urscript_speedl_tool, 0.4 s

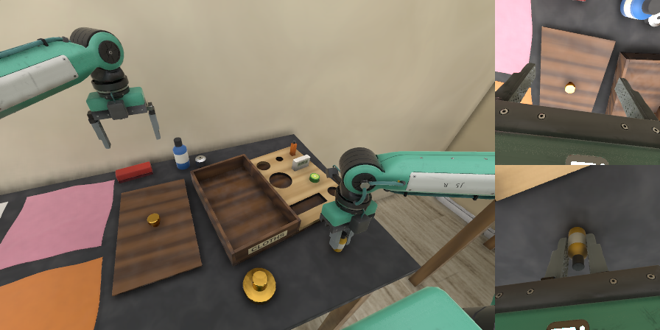R 226 495 296, 4 99 -13, 94 1 34, 24. L -295 319 482, 0 100 0, 94 0 35, 110. Base. Head -20 40. Camera 527, 0 65 76, 100 0 0

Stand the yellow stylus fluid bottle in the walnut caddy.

speedl(in_tool([-0.003, -0.001, -0.036, 0.00, 0.00, 0.00]), a=5) # right
rq_move(206) # right
speedl(in_tool([0.000, 0.000, 0.000, 0.00, 0.00, 0.00]), a=5) # left
rq_move(0) # left
set_base([0.000, 0.000, 0.000])
set_head([0.00, 0.00])
